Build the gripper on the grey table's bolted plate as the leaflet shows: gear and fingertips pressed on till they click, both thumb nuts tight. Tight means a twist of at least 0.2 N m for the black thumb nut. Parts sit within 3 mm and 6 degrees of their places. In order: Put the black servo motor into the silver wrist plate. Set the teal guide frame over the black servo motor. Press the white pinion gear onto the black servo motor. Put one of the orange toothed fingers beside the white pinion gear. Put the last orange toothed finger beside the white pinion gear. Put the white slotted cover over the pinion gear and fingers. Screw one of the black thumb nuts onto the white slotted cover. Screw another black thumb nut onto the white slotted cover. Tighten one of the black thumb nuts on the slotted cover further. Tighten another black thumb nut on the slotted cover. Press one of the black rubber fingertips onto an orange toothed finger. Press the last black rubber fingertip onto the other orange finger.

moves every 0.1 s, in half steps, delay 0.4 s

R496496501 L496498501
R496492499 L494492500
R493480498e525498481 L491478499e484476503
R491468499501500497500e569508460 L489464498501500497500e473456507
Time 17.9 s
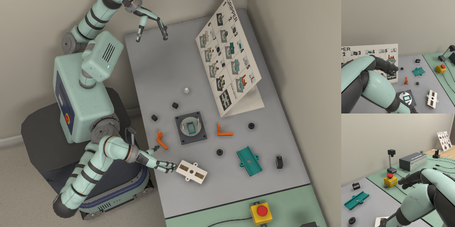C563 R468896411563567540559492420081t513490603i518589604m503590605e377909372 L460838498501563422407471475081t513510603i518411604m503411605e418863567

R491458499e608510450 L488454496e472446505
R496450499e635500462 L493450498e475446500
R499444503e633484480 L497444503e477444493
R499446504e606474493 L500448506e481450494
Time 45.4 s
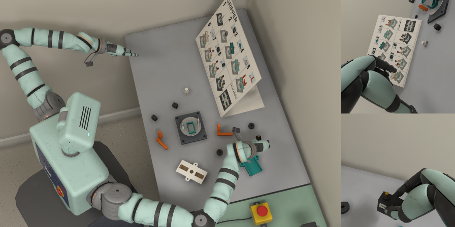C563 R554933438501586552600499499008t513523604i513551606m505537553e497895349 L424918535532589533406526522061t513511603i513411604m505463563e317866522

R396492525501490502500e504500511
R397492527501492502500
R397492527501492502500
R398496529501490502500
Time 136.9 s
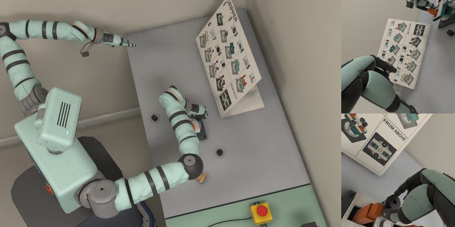C563 R498934467501600500600499496017t512519605i513560605m506536562e489881395 L424901536532589533406526522061t513511603i513411604m505463563e315861527

hold
hold
hold
hold
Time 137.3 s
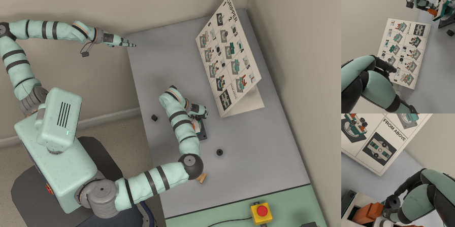C563 R498934467501600500600499496017t512519605i513560605m506536562e489881395 L424901535532589533406526522061t513511603i513411604m505463563e315861527

hold
hold
hold
hold
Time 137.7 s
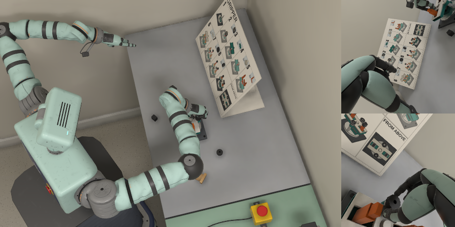C563 R498934467501600500600499496017t512519605i513560605m506536562e489881395 L424901535532589533406526522061t513511603i513411604m505463563e315861527

hold
hold
hold
hold
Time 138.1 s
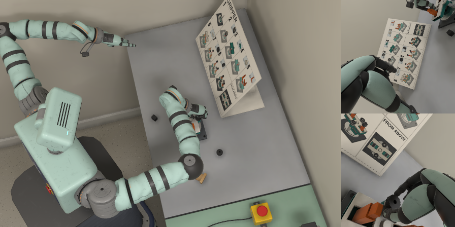C563 R498934467501600500600499496017t512519605i513560605m506536562e489881395 L424901536532589533406526522061t513511603i513411604m505463563e315861527

hold
R499482496
R499464496
R499448498
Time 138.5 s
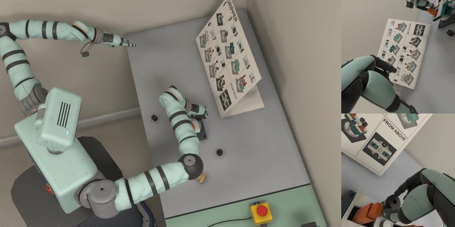C563 R498934467501600500600499496017t512519605i513560605m506536562e489881395 L424901536532589533406526522061t513511603i513411604m505463563e315861527

R501440496501498502500t500497500i500503501
R506456487500486500500t500495500i500505501
R511480477501474497500i500504500
R516494471503468497500
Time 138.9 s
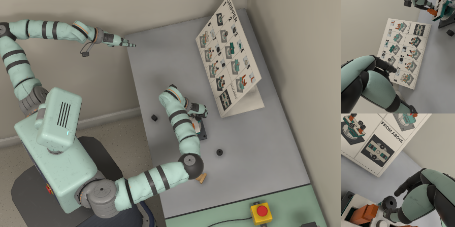C563 R498930467501600500600499496017t512519605i513560605m506536562e490879394 L424901536532589533406526522061t513511603i513411604m505463563e315861527

R519502470503466497500
R519506468501464497500
R517508469501464497500
R516508471501464497500
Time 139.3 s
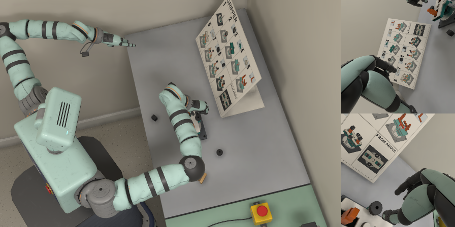C563 R499922465501600501600499507023t512515605i513564606m506536562e491875389 L423901536532589533406526522061t513511603i513411604m505463563e315861527

R517508471499464498500
R517510469499464498500
R517512469499464498500
R517512471499464498500
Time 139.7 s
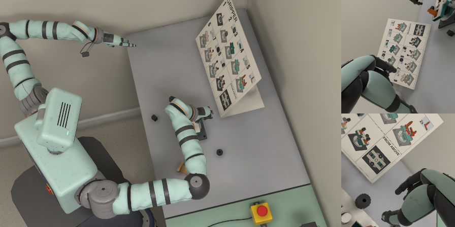C563 R504923459503600503594497534024t512514605i513565605m506536562e494880375 L424901535532589533406526522061t513511603i513411604m505463563e315861527

R517512471500464500500
R517514471500464500500
R516514471499464498500
R516516471497464499500
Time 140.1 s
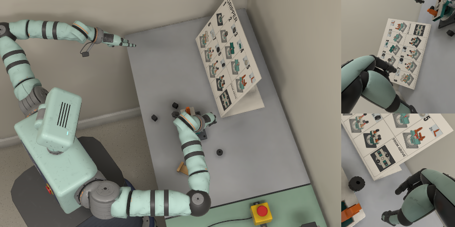C563 R508926453504600503581495558024t512514605i513565605m506536562e495884363 L424901535532589533406526522061t513511603i513411604m505463563e315861527

R518518473498464501500
R516518473498462501500
R516520473496464501500
R515522476496464501500
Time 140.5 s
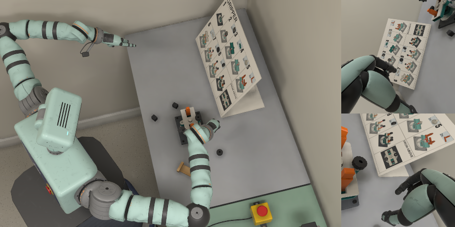C563 R511930447504600503561495579024t512514605i513565605m506536562e493885352 L424901535532589533406526522061t513511603i513411604m505463563e315861527

R513524476498464501500
R512526479499466503500
R509526482499470503500
R504524488498476501500
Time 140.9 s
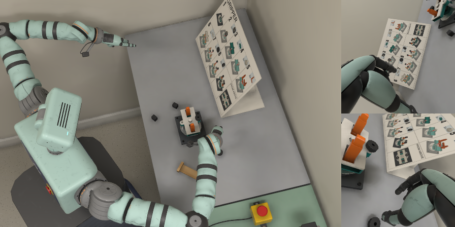C563 R515935441503600502537497593024t512514605i513565605m506536562e492886346 L424901535532589533406526522061t513511603i513411604m505463563e315861527

R502520495498482501500
hold
R497500499
hold
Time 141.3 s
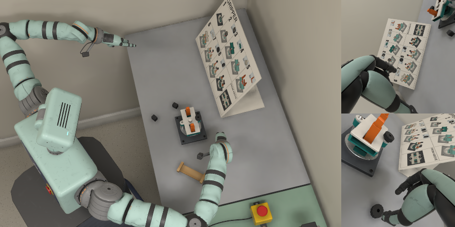C563 R518941436500600501512499599024t512514605i513565605m506536562e491890345 L424901535532589533406526522061t513511603i513411604m505463563e315861527

hold
hold
hold
hold
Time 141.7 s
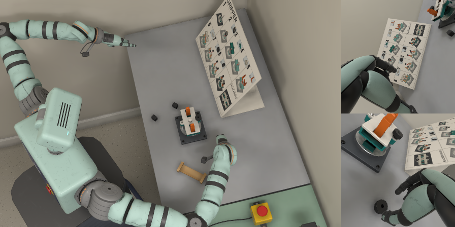C563 R519944436500600500504500600024t512514605i513565605m506536562e491892346 L424901535532589533406526522061t513511603i513411604m505463563e315861527

hold
hold
hold
hold
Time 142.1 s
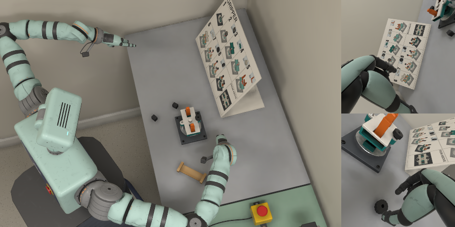C563 R518944436500600500504500600024t512514605i513565605m506536562e491892346 L424901535532589533406526522061t513511603i513411604m505463563e315861527

hold
hold
hold
hold
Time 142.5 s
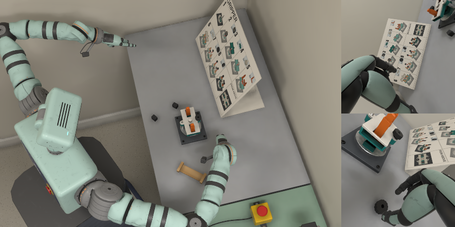C563 R518944436500600500504500600024t512514605i513565605m506536562e491892346 L424901535532589533406526522061t513511603i513411604m505463563e315861527

hold
hold
hold
hold
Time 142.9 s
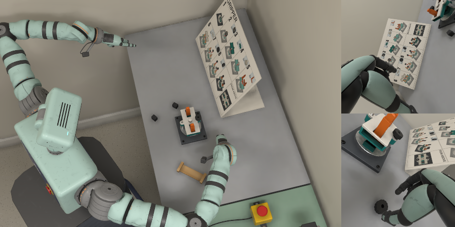C563 R518944436500600500504500600024t512514605i513565605m506536562e491892346 L424901535532589533406526522061t513511603i513411604m505463563e315861527

hold
hold
hold
hold
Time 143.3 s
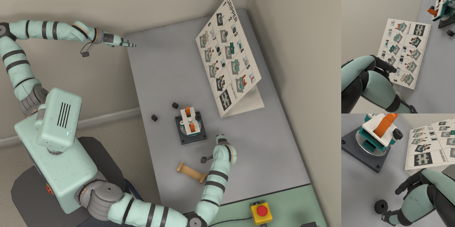C563 R518944436500600500504500600024t512514605i513565605m506536562e491892346 L424901535532589533406526522061t513511603i513411604m505463563e315861527

hold
R499520498
R499540498
R499538498
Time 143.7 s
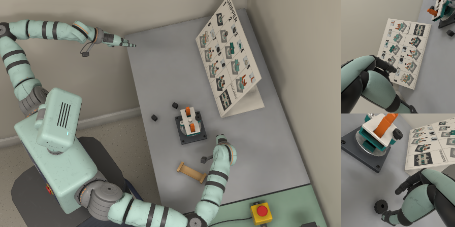C563 R518944436500600500504500600024t512514605i513565605m506536562e491892346 L424901535532589533406526522061t513511603i513411604m505463563e315861527

R499526498
R497512499
hold
hold
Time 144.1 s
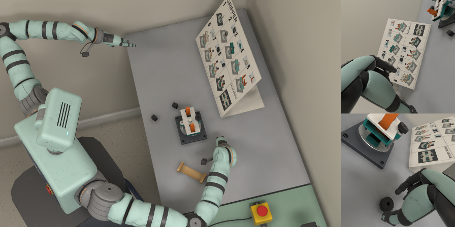C563 R519950436500600500504500600024t512514605i513565605m506536562e490895347 L424901535532589533406526522061t513511603i513411604m505463563e315861527

Rt501505500i500498500
R499498498t501507500i500496500
Rt500507500i500496500
Rt500506500i500496500
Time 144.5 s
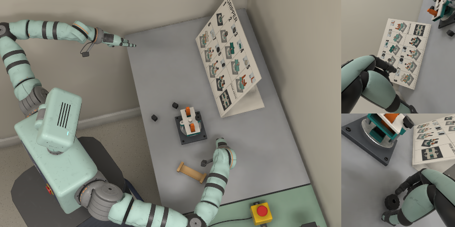C563 R518953436500600500504500600024t512514605i513565605m506536562e490897347 L424900535532589533406526522061t513511603i513411604m505463563e315861527

Rt500505500i500496500
Rt500505500i500496500
Rt500505500i500496500
Rt500502499i500498500
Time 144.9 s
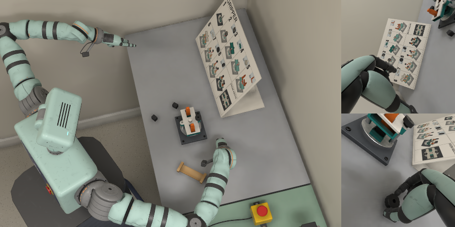C563 R519953436500600500504500600016t513520605i513561605m506536562e490897347 L424901535532589533406526522061t513511603i513411604m505463563e315861527

Rt501506498i501494499m500500498
Rt501509497i502490498m500500497
R497496499
R497488499t501509497i501490497m500500497
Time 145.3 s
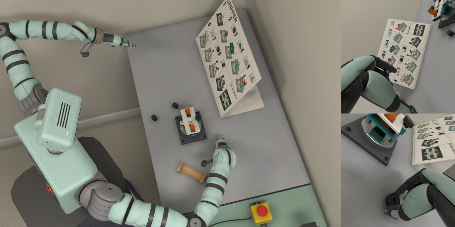C563 R519953436500600500504500600011t513524605i513558606m506536562e490897347 L424901535532589533406526522061t513511603i513411604m505463563e315861527

R499480498m500500497
R499472498
R497466499t501510498m500500497
R497474499
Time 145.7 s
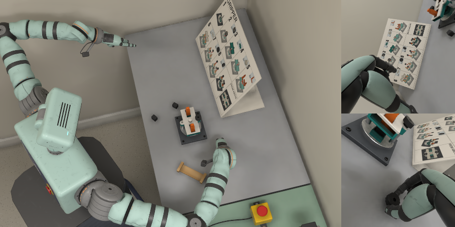C563 R518952436500600500504500600009t513525604i514557605m506536559e490896347 L424901535532589533406526522061t513511603i513411604m505463563e315861527

hold
Ri501491498m500500498
hold
hold
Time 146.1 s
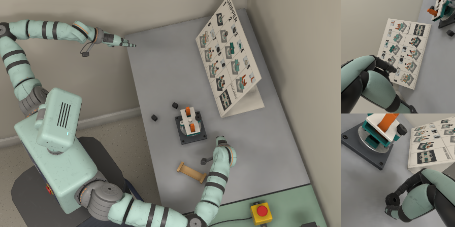C563 R518947436500600500504500600010t513525604i513557605m506536556e490894346 L424900535532589533406526522061t513511603i513411604m505463563e315861527

Rm500501499
hold
hold
hold
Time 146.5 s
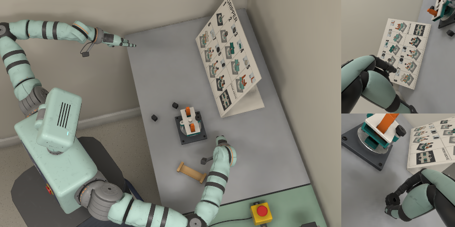C563 R519947436500600500504500600009t513525605i513557605m506536554e491894346 L424901535532589533406526522061t513511603i513411604m505463563e315861527

hold
hold
hold
hold
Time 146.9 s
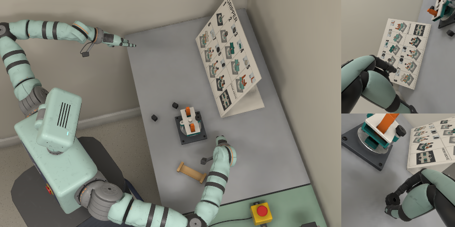C563 R518947436500600500504500600010t513525605i513557605m506537553e491894346 L424901535532589533406526522061t513511603i513411604m505463563e315861527

hold
hold
hold
hold
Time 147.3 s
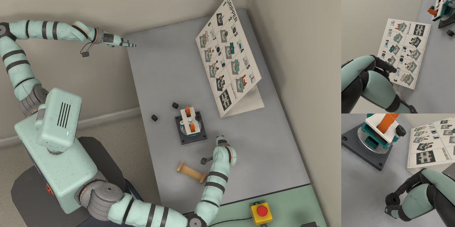C563 R518947436500600500504500600010t513525605i513557605m506537553e491894346 L424901535532589533406526522061t513511603i513411604m505463563e315861527

hold
hold
hold
hold
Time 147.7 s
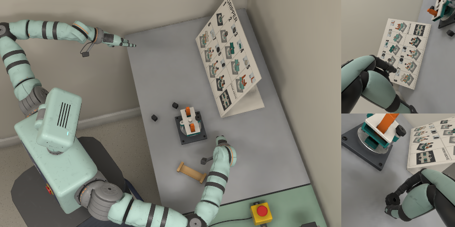C563 R518947436500600500504500600010t513525605i513557605m506537553e491894346 L424901535532589533406526522061t513511603i513411604m505463563e315861527

hold
hold
hold
hold
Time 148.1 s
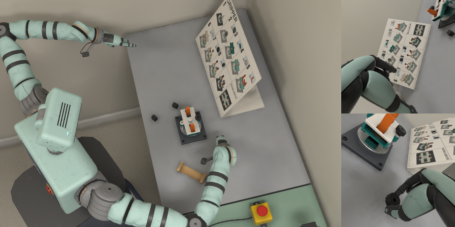C563 R518947436500600500504500600010t513525605i513557605m506537553e491894346 L424901535532589533406526522061t513511603i513411604m505463563e315861527

hold
hold
hold
hold
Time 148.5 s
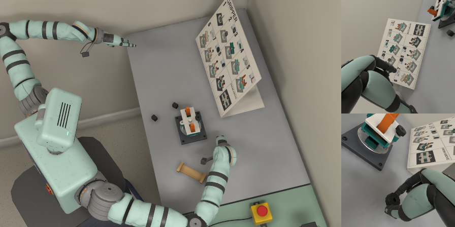C563 R518947436500600500504500600010t513525605i513557605m506537553e491894346 L424901535532589533406526522061t513511603i513411604m505463563e315861527

hold
hold
hold
hold
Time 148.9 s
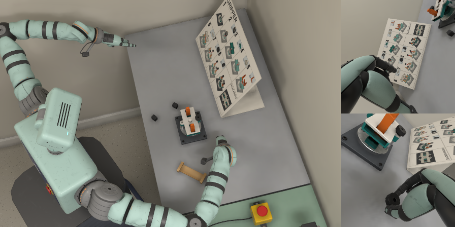C563 R518947436500600500504500600010t513525605i513557605m506537553e491894346 L424901535532589533406526522061t513511603i513411604m505463563e315861527

hold
R498472501500494500500
R494442502500490500500
R486420507500484500500
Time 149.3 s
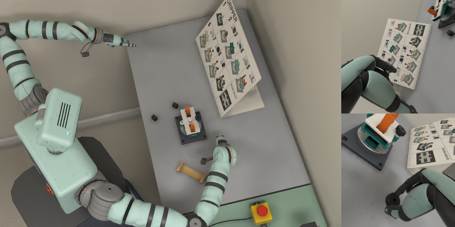C563 R518947436500600500504500600010t513525605i513557605m506537553e491894346 L424901535532589533406526522061t513511603i513411604m505463563e315861527

R475406515500478500500
R464404525502474499500
R452412533502470499500
R440424542501468502500
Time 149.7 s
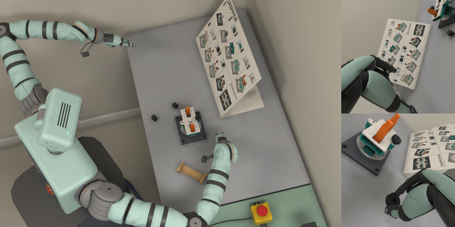C563 R518939436500600500499500600010t513525605i513557605m506537553e491891346 L424901535532589533406526522061t513511603i513411604m505463563e315861527

R431438547501466502500
R425458551502464499500
R421480554502464499500
R423508554503464501500
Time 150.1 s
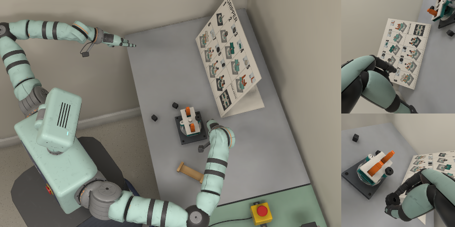C563 R509919443501600501478499598010t513525605i513557605m506537553e493883350 L424901535532589533406526522061t513511603i513411604m505463563e315861527

R428536550503464501500
R445558538502470499500
R465568522502478499500
R482558508502484499500
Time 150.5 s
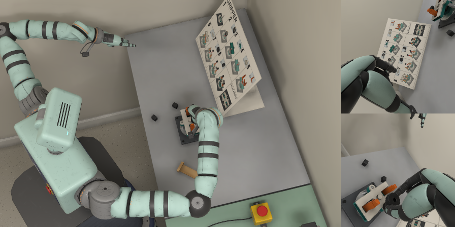C563 R490913457500600502449498586010t513525605i513557605m506537553e495883366 L424901535532589533406526522061t513511603i513411604m505463563e315861527

R492544501502490499500
R497522497
hold
hold
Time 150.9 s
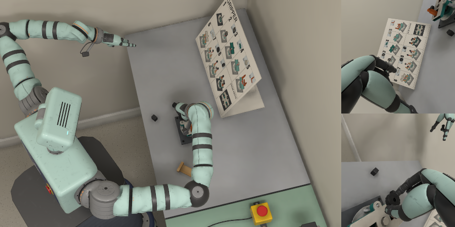C563 R482926463500600503435498576010t513525605i513557605m506537553e494890373 L424901536532589533406526522061t513511603i513411604m505463563e315861527

hold
hold
hold
hold
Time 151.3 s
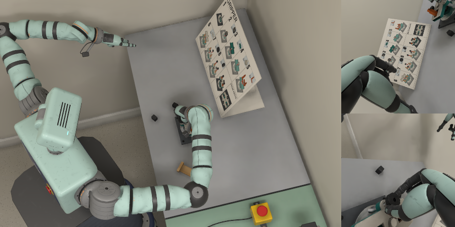C563 R482930463500600503432497574010t513525605i513557605m506537553e493894374 L424901535532589533406526522061t513511603i513411604m505463563e315861527

hold
hold
R499498498
hold
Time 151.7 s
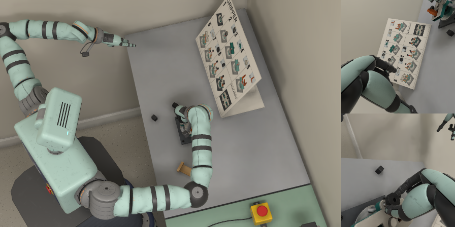C563 R482930463500600503433497574010t513525605i513557605m506537553e493894374 L424901535532589533406526522061t513511603i513411604m505463563e315861527

hold
hold
hold
hold
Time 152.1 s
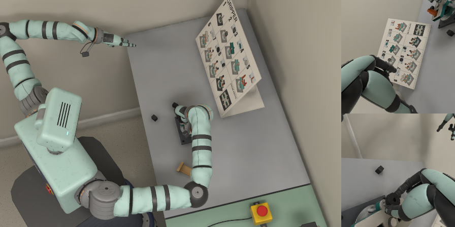C563 R482930463500600503433497574010t513525605i513557605m506537553e493894374 L424901535532589533406526522061t513511603i513411604m505463563e315861527

hold
hold
hold
hold
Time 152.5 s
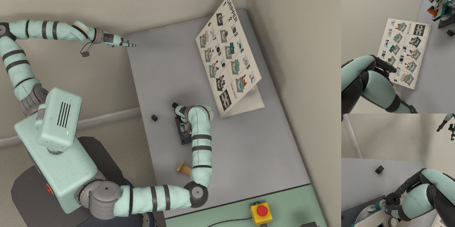C563 R482930463500600503433497574010t513525605i513557605m506537553e493894374 L424901535532589533406526522061t513511603i513411604m505463563e315861527

hold
hold
hold
hold
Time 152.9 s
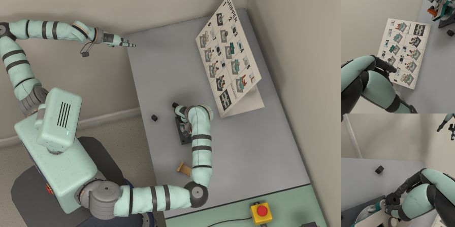C563 R482930463500600503433497574010t513525605i513557605m506537553e493894374 L424901535532589533406526522061t513511603i513411604m505463563e315861527

hold
hold
hold
hold
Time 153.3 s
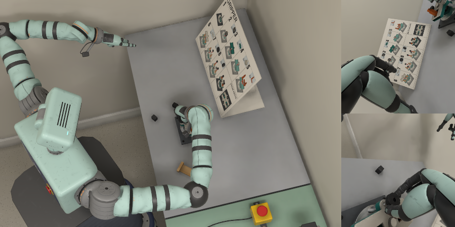C563 R482930463500600503433497574010t513525605i513557605m506537553e493894374 L424901535532589533406526522061t513511603i513411604m505463563e315861527

hold
hold
hold
hold
